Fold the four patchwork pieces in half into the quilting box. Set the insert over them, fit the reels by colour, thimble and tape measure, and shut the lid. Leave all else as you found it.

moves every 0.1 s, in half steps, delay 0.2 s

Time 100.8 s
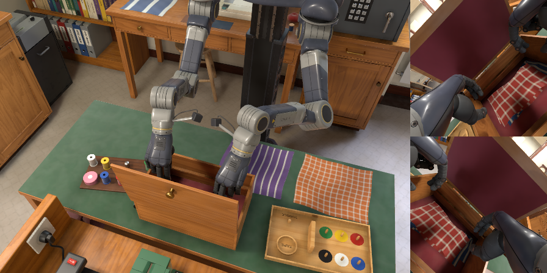C549 R469719407500600500485500401036t515521625i524572626m506572625r490540566l479539559e480708499 L513719390500600500553500585037t515479625i524427625m506427625r490459566l479461560e589702448

R567502552 L568500551500502500500
R565502553500500500500 L565502550e549534530
R562502553 L563504550e546530532
R560504550500502500500 L560504550500500500500e541532536
R560504550 L560504550
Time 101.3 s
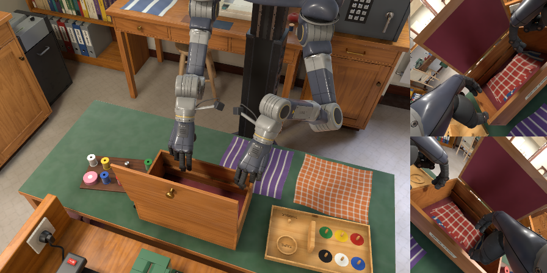C549 R484719419500600499484499401046t515516625i524578626m506577625r490540566l479539559e485716505 L529719401500600499554501584046t515483625i524423625m506423625r490459566l479461560e599710455

R558504551 L560504550500502500500
R555504551500500500500 L557504549
R555508551 L554506549
R554512552 L553512550
R555516553 L554518552
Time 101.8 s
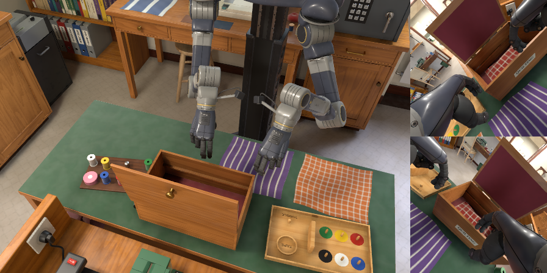C549 R500721432499600498483498401046t515516625i524578626m506577625r490540566l479539559e491723512 L545721414499600498554502584046t515484625i524423625m506423625r490459566l479461560e609720467

R556528555 L556528555
R553538555 L556538555
R545548551 L547548550
R536554543500500500500 L536554543
R522562531 L520560532
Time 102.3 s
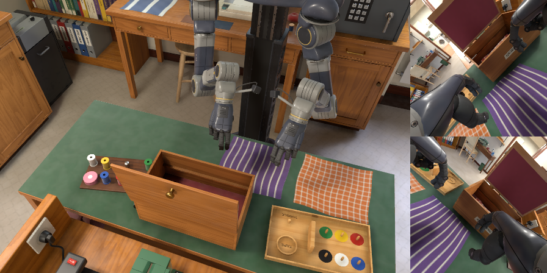C549 R515728446499600498483498401046t515516625i524578626m506577625r490540566l479539559e495730523 L560729428499600498554502584046t515484625i524423625m506423625r490459566l479461560e612731489

R512564521 L510562523
R504558512 L504556515
R502546506 L503546508
R500524503 L502526503
R500506503
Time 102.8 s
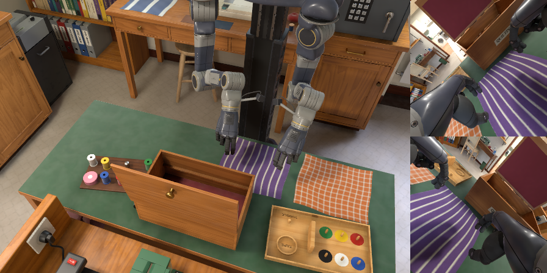C549 R520744452499600498483498401046t515516625i524578626m506577625r490540566l479539559e496735538 L565744435499600499554502584046t515484625i524423625m506423625r490459566l479461560e593737517

hold
L498498501
hold
R501502502 L500500503
R501510502 L500510503
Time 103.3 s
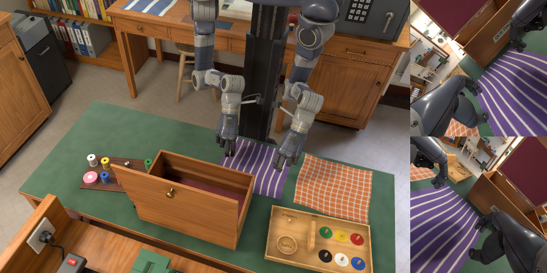C549 R520746452499600498483498401046t515516625i524578626m506577625r490540566l479539559e496735540 L565747435499600499554501584046t515484625i524423625m506423625r490459566l479461560e589736520

R501522502 L501522502e474496515
R501536502 L500534500e465492523
R502544503 L500542500
R503538500 L500538503500502500500
R501528502 L500528503
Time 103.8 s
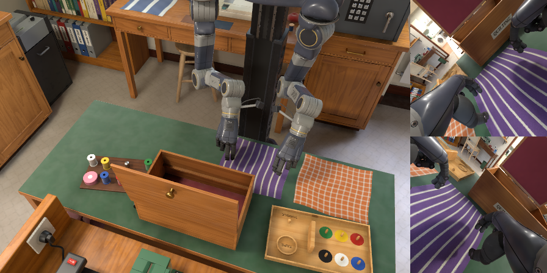C549 R520753452499600499483499401046t515516625i524578626m506577625r490540566l479539559e495736543 L565752434499600499554501584046t515484625i524423625m506423625r490459566l479461560e584736523

R501514502 L501514502
L501504502
hold
hold
hold
hold
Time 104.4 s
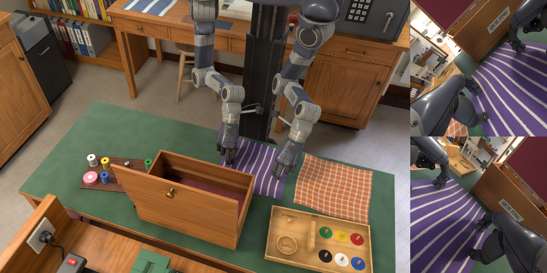C549 R520758452500600498483498401046t515516625i524578626m506577625r490540566l479539559e495736546 L565758434499600499555501584046t515484625i524423625m506423625r490459566l479461560e580734527

L500498503
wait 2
R500500503500502500500 L498500501
L498502501
R501504502 L500504503
R501504502 L500506503
R501504502 L501506502
R500506500 L501506502
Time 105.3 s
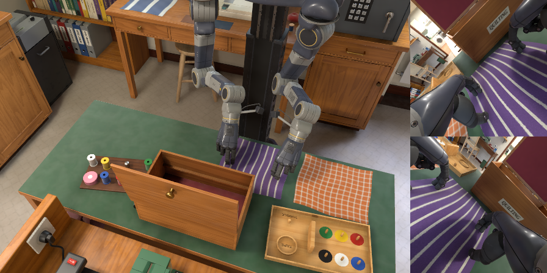C549 R520758452499600499482498402047t515516625i524578626m506577625r490540566l479539559e495736546 L565758435499600499555501584046t515484625i524423625m506423625r490459566l479461560e580734527

hold
R498506501
R500506503t501500500
hold
Rt501501500
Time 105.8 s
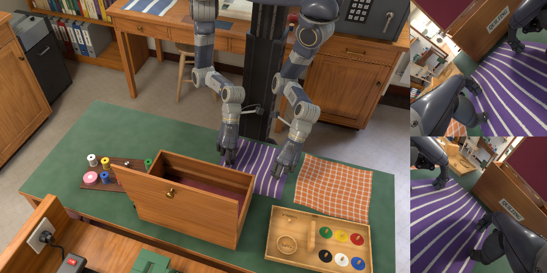C549 R520758452500600499482499402047t515516624i524578626m506577625r490540566l479539559e495736546 L565758435500600499555501584046t515483624i524423625m506423625r490459566l479461560e580734527

Rt501505500i500495500m500495500 Lt500495500i500504500m500504500
Lt500494500i500505500m500505500
Ri500494500m500495500 Lm500505500
R500504500t501505500i500494500m500495500 Li500505500m500505500
Rt501505500i500494500m500495500 L499504498t500494500i500504500m500505500
Rt501505500i500494500m500495500 Li500504500m500505500
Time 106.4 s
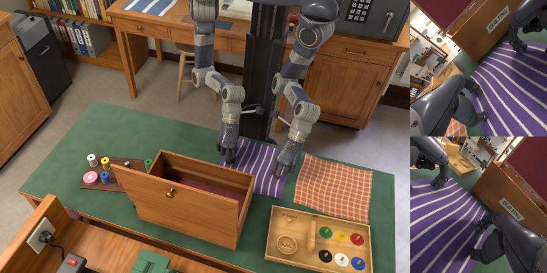C549 R521758453500600499482499402039t514518625i524571626m506571625r490540566l479539559e495736546 L565758435500600499555501584039t515482625i524428625m506428625r490459566l479461560e580734527

Rt501506500i500494500m500495500 Lt500499500i500505500m500505500
Rt501507500i500494500m500495500 Lm500505500
Rt501503500i500494500m500495500 Li500505500m500505500
Ri500494500m500494500 Li500505500m500505500
Ri500494500m500494500 Li500505500m500505500
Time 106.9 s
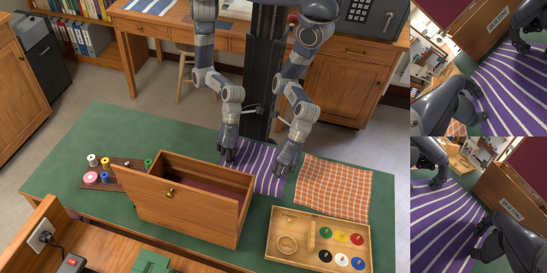C549 R521758453500600499482499402029t514519625i524561626m506563626r490540566l479539559e495736546 L565758435500600499555501584031t515482625i524435625m506436626r490459566l479461560e580734527

R500502500i500494500m500494500 Li500505500m500506500
Ri500494500m500494500 Li500505500m500506500
Ri500493500m500494500 Li500505500m500506500
Ri499493499m500494500 Li500505500m500506500
R498504501i499494498m500494499 Li500505500m500506500
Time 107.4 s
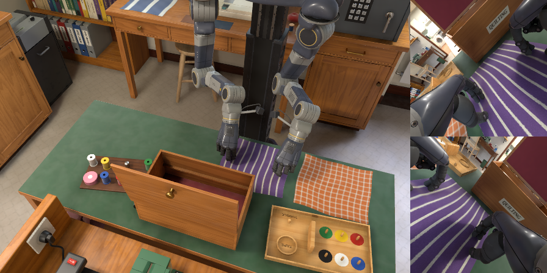C549 R521758452500600499482499402021t514518625i524554626m506555626r490540566l479539559e495736546 L565758435500600499555501584025t514482625i524442625m506443626r490459566l479461560e580734527

Rm500494500 Li500505500m500506500
Rt501512498m500498498 Li500506499m500506499
Rt501518497i499497499m499497497r500500497l500501498 L501506502i500506499
Rt501522495i498495498m499496496l501500497 Lt501490499i499502499m500502499
R500502500t500506501i501501501m500499502r500500501l500500501 Lt501484498i498503499m500503498r500500498l500500498
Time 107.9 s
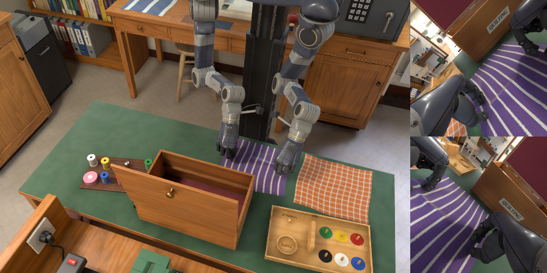C549 R520758453500600499482499402009t515523624i523546624m506547624r490540566l479539559e495736546 L565758435499600499555501584016t515482625i524450625m506452626r490459566l479461560e580734527

Rt499501502 L500504500t502479496i498506498m499506497r500500497
R500502500t500501502 Lt502480496i499504498m499507497l501500497
Rt500504501 Lt501487497i500503499r500500497
R500506503t500506500 L501502502r500500497l501499497
Rt500507500 L501504502t500490497i499504498
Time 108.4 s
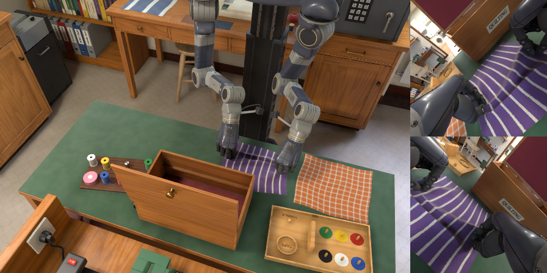C549 R520758452500600498482498402000t515535624i524547625m506546625r490540566l478539560e495736546 L565759435499600499555501584000t516467623i522456624m505457623r490459563l479461557e580734527

Rt500508500 Lt500490497r500500497l500500498
R500506500t500506498i499499499m500499499 L501506502l500500498
R500506500500500500500t501512496i498496498m499496497r500500498l501500499 Lt500490497r500499497l500500498
Rt501517494i498494498m499493496r500500497l501500497 Ll500499498
R498504501t502519493i498495498m499493496 Lr500499498l500499498
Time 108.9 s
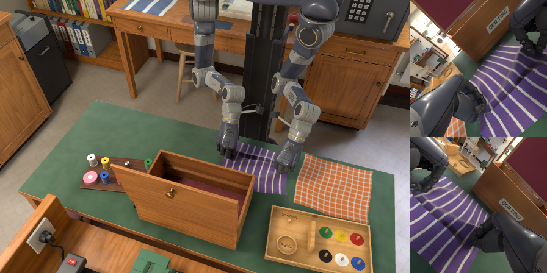C549 R521758452500600499482499402000t514537625i523545624m506546625r490540566l479539560e495736546 L564759435499600498555502584000t516466623i523456623m505456624r490459559l479460553e580734527

Rr500500497l501500497 Lr500499498
Rr500500497l501501497 Ll500499499
Lr500499499
Rr500500497l500500498 Lr500499499
Rl500500498
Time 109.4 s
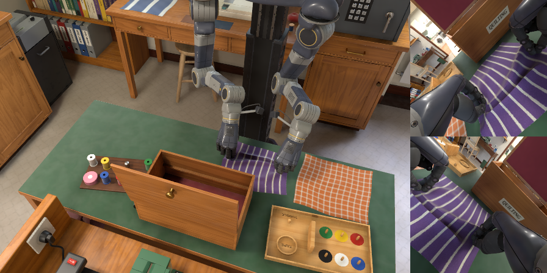C549 R521758452500600498482499402000t515540625i523546624m506546625r490540561l479539555e495736546 L564759435499600499555502584000t516466623i523456623m505456624r490458556l478459551e580734527

Rr500501497l500500498
R500498500m500494497r500500498
R500496500t501506497i501504501m501504499r500500501l500500501
R500492500t500487500i502520503m501520501l500500503
R500486500500498500500t500476501i502533502m501529501r500500506l500499503
R500482500t500473501i500528501m500528501l500499506
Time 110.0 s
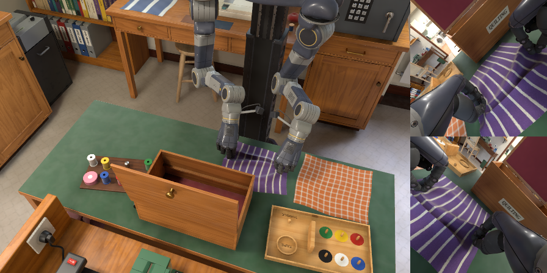C549 R520758452500600499482499402000t515540624i523547625m507548625r490540559l479540553e495736546 L564759435499600499555502584000t516465623i523457623m505456624r490457556l478458551e580734527

R499482498500498500500i499518498m499518499
R500482497t500492499i499507498r500500502l500501503
R499484493501496502500r500500502l500501501
R500486487501494502500i500502500
R498490488502496499500
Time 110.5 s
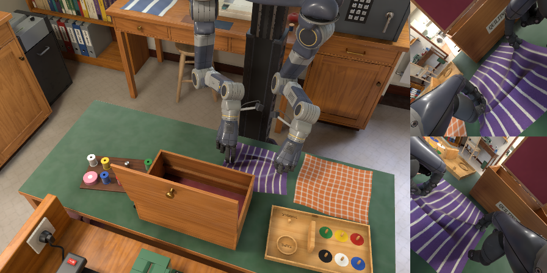C549 R520754452500600499484499401052t515513625i524580625m507580625r490540565l478539559e495736544 L564759435499600499555502584000t516465623i523457623m505456624r490457556l478458551e580734527

R498494491
hold
R502498499
hold
hold
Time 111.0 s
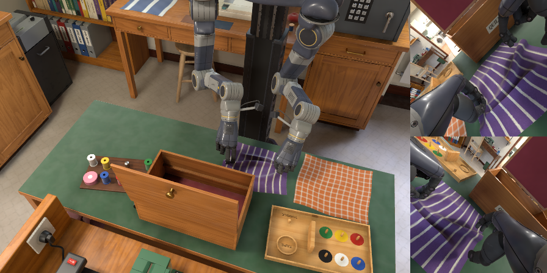C549 R520752449500600500487500401054t515512624i524581626m506581625r490540566l478539560e495735540 L564759435499600499555502584000t516465623i523457623m505456624r490457556l478458551e580734527

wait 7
R500502497500498500500t500498500i500502500m500503501
R501504494
R501506494500498500500m500502500
R502510496500496500500
R500512497
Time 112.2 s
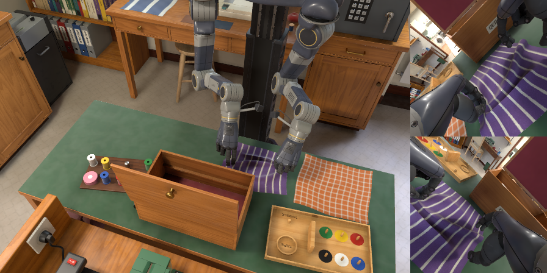C549 R520753448500600500488500401058t515511624i524583626m506583626r490540566l478539560e495735539 L564759435499600499555502584000t516465623i523457623m505456624r490457556l478458551e580734528

R500514500
R500514503
R501514504
R502512503
R501510502
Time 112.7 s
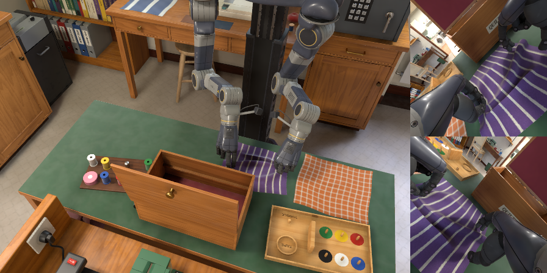C549 R520756448500600500489500401058t515511624i524583626m506583625r490540566l478539560e495735540 L564759435499600499555502584000t516465623i523457623m505456624r490457556l478458551e580734528

hold
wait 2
R501500502
R501502502
R501506502
R501506502
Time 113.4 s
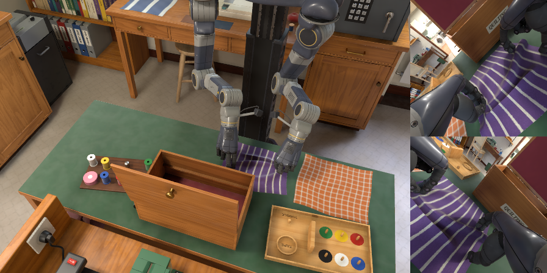C549 R520758448500600500489500401058t515511624i524583626m506583625r490540566l478539560e495736541 L564759435499600499555502584000t516465623i523457623m505456624r490457556l478458551e580734528

R500506503
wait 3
Rt500505500i500495500m500495500
hold
R501508502
Rt500505500i500495500m500495500
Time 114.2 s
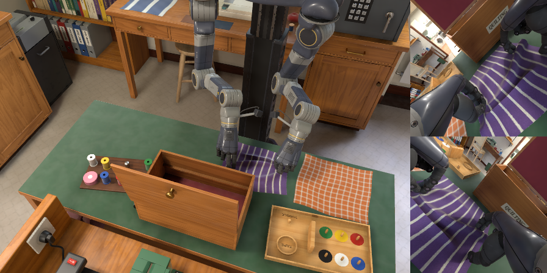C549 R520759448500600500489500401057t515511624i524583626m506583625r490540566l478539560e495736542 L564759435499600499555502584000t516465623i523457623m505456624r490457556l478458551e580734527

R500506503t500501500i500495500m500495500
Ri500495500m500495500
Ri500494500m500495500
R500506503m500495500
Ri499494500m500495500
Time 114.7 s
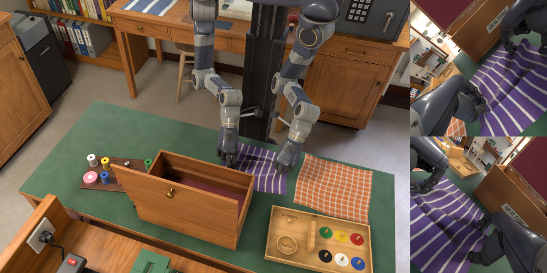C549 R520759448500600500489500401051t514511624i524577626m506575625r490540566l478539560e495736542 L564759435499600499555502584000t516465623i523457623m505456624r490457556l478458551e580734527

Ri499493500m500495500
Rm500495500
R501506504501500502500i500492499m500495500
Ri500496499m500495500
R501508504m500495500
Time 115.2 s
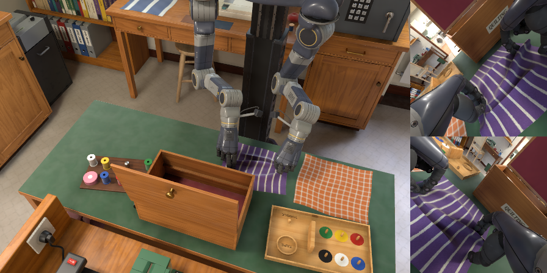C549 R520758447500600499489499401044t515511624i524572626m506567625r490540566l478539560e495736542 L564759435499600499555502584000t516465623i523457623m505456624r490457556l478458551e580734527

R500506503i500501500m500495500
Rt501500500m500495500
Rm500495500
Rm500495500
Rm500495500
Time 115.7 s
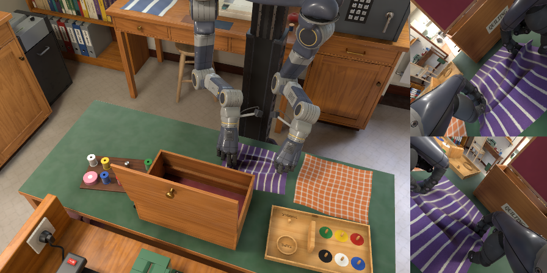C549 R520759448500600500489499401038t514511624i524569625m506560625r490540566l478539560e495736542 L564759435499600499555502584000t516465623i523457623m505456624r490457556l478458551e580734527

Rm500495500
R501508504m500495500
Rm500495500
Rm500494500
Rt500508500i500498500m499498499
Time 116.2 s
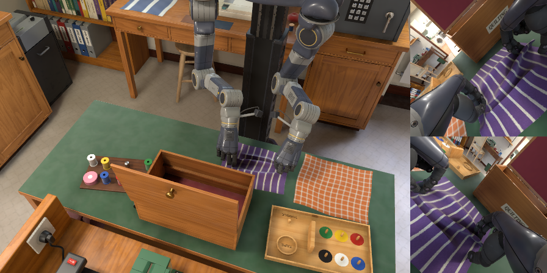C549 R520759447500600499489499401036t515511624i524569625m507554625r490540566l478539560e495736542 L564759435499600499555502584000t516465623i523457623m505456624r490457556l478458551e580734527

Rt501514499i499495499m499497498r500501498l501500498
Rt501520498i499492498m499495497r500500497
R500506503t501519497i499492498l501500497
Rt502516498i500494499m500495498r500500497
Rt501510498i500495500m500496499r500500497l500500498
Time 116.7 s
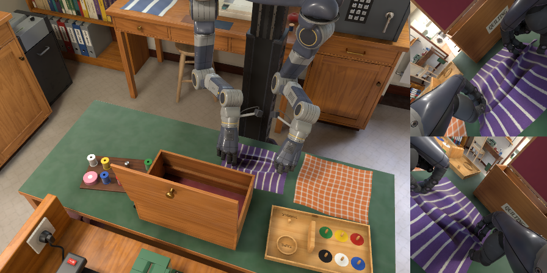C549 R521759448500600500489500401025t514517624i523565625m506549624r490540564l479539558e495736542 L564759435499600499555502584000t516465623i523457623m505456624r490457556l478458551e580734527

Rt501507499i500496500m500496499l500500498
Rt500507499i499496499m499495499r500500497l500500498
Rt500506499i499496499l500501498
Rt500507499i500495500r499500497l500501498
Rr499501498l500501498
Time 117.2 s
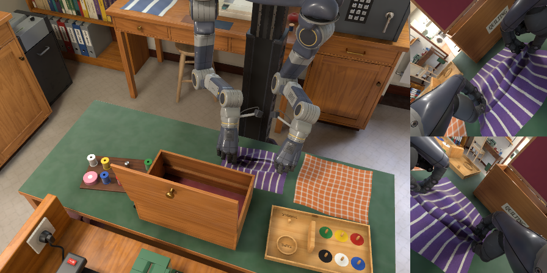C549 R520759448500600499489499401004t516532622i523557624m506544623r491540560l479540555e495736542 L564759435499600499555502584000t516465623i523457623m505456624r490457556l478458551e580734527

Rt500507499i500497500l500501498
R498502501t500508498i500497499r500501499l500501498 L503504500
R498498501r500501499 L502500499
R500490503r500501499 L502492499
R500480503t500508498r500501499 L502482499500498500500
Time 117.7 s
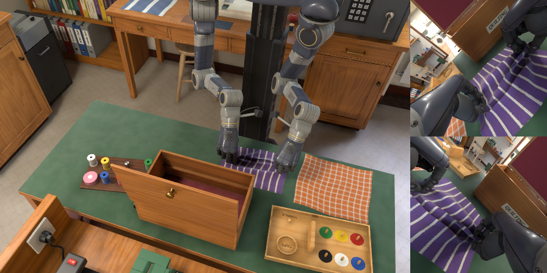C549 R520759448500600500489500401000t516533623i523553624m505544623r490541557l478541552e495736542 L564759435499600499555502584000t516465623i523457623m505456624r490457556l478458551e580734527

R500472503r500502499 L500472500
R498470504i499498500 L500470500
R500470503500502500500 L500472500500498500500
R500470503 L500470497
R500472503t500508497i500497499 L500472497
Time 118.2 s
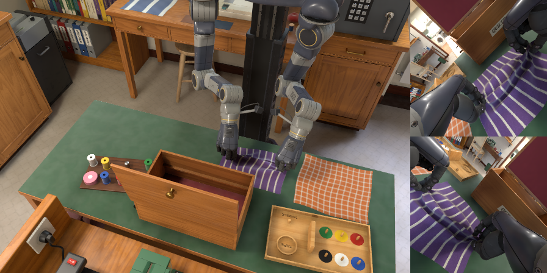C549 R520754448500600500489500401000t517534623i523552624m505544624r490543556l478542551e495735540 L565754434499600499554501584000t516465623i523456623m505456624r490457556l478458551e584735524

R500478503 L500478500
R500484503 L498486501502498499500
L498492501
L501498502500500500500
hold
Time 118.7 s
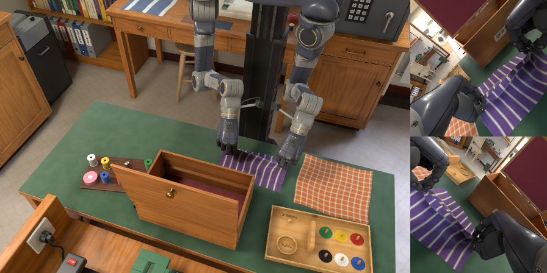C549 R520747448500600500488500401000t517534623i523552624m505544624r490543556l478542551e495735537 L564747433500600500553500585000t516465623i523456623m505456624r490457556l478458551e591737518

hold
hold
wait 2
R497484502 L497484502
R492468503 L491468502
R487452503 L486452501
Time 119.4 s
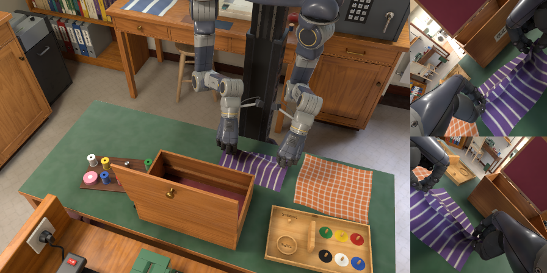C549 R520747448500600500488500401000t517534623i523552624m505544624r490543556l478542551e495734536 L565747433500600500553500585000t516465623i523456623m505456624r490457556l478458551e592737518

R481442502500502500500 L483440498500502500500
R478438502 L480436498
R477440500500502500500 L476438496e564472401
R473444498 L473442496
R472444497 L471446495500502500500
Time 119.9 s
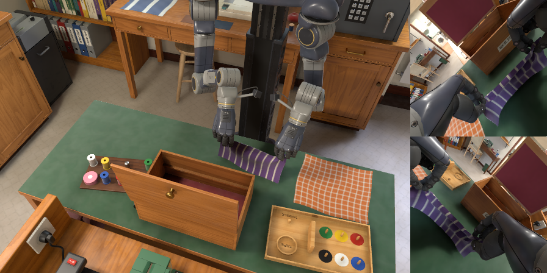C549 R516733448500600500487500401000t517534623i523552624m505544624r490543556l478542551e495732528 L560733432500600499554501584000t516465623i523456623m505456624r490457556l478458551e610733497

R468444495 L467446493
R463444491 L464444490
R457446488 L459444487
R455448485 L455446485
R451450480 L452450482
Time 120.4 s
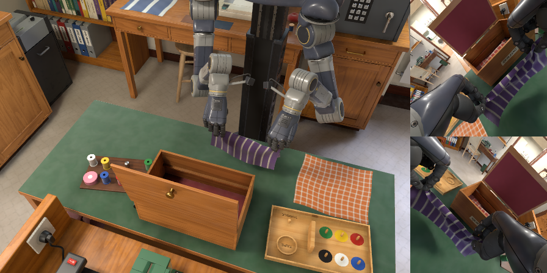C549 R507718446500600500487500401000t517534623i523552624m505544624r490543556l478542551e493726517 L551718429500600499554500584000t516465623i523456623m505456624r490457556l478458551e612722472

R451456477 L451456480
R451464477 L451466477
R452472474 L455474475e474462457
R451482470 L452482472
R448488467 L450486466
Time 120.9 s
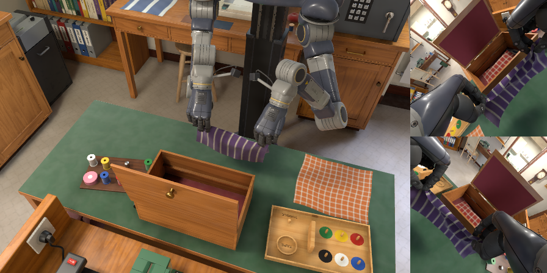C549 R495707440500600500487500401000t517534623i523552624m505544624r490543556l478542551e489720508 L540707424500600500554500584000t516465623i523456623m505456624r490457556l478458551e605713458

R447490463 L446490461
R444492458 L444492458
R444492455 L447492455
R450492456 L451494454
R461494457 L461496457
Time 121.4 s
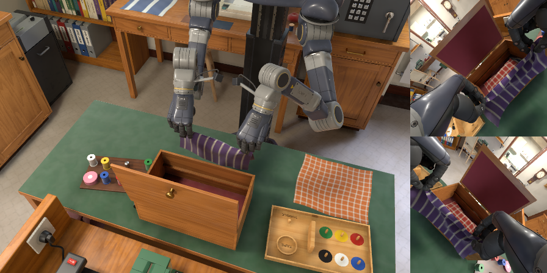C549 R481704430500600500487500401000t517534623i523552624m505544624r490543556l478542551e483713502 L526704414500600500554500584000t516465623i523456623m505456624r490457556l478458551e596704450

R469500458 L468500459
R477520462 L477520462
R484542467 L485542466e498504504
R493556478 L493556478
R497562490 L498560491
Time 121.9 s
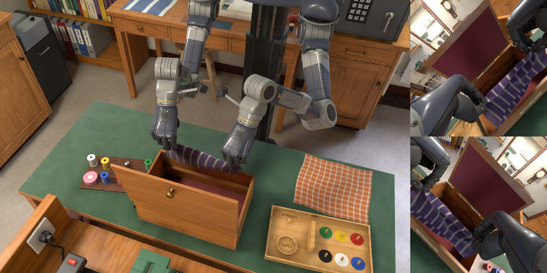C549 R470706417500600500487500401000t517534623i523552624m505544624r490543556l478542551e479707498 L515706400500600500554500584000t516465623i523456623m505456624r490457556l478458551e589699447

R500564500 L500564500
R501562504 L500562503
R501550504 L501550504500500500500
R501536504 L502536503
R501518504 L502520503
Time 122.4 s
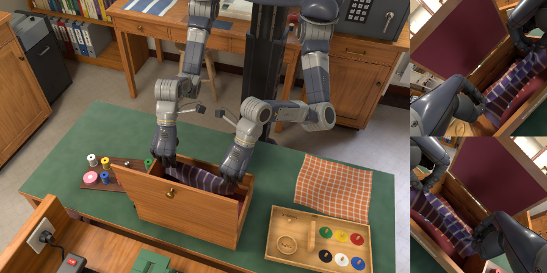C549 R469723414500600500487500401000t517534623i523552624m505544624r490543556l478542551e481715505 L514723398500600500554500584000t516465623i523456623m505456624r490457556l478458551e591707452

R501506504
hold
hold
hold
hold
